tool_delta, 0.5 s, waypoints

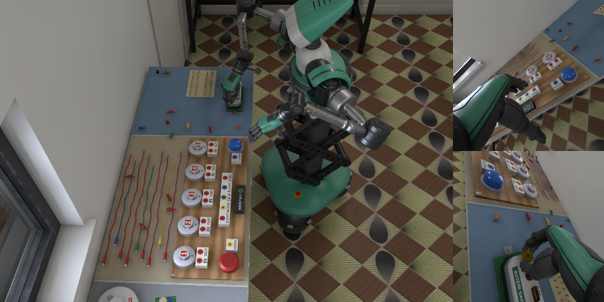R -24 1497 1582, 0 100 0, -70 0 -71, 18, tips 16 31 124, 24 63 125, 6 65 125, -10 43 56, -22 42 51. L 113 1318 1176, 0 100 0, 100 0 -5, 96, tips 15 12 123, 21 -106 124, 4 -106 125, -13 -107 122, -28 -104 102. Base. Camera 1563, -3 77 64, 100 4 0

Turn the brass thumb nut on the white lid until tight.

R499501500500500508486t500507498i499497500m500495499r500500501l501500501 L501500500 B500500500
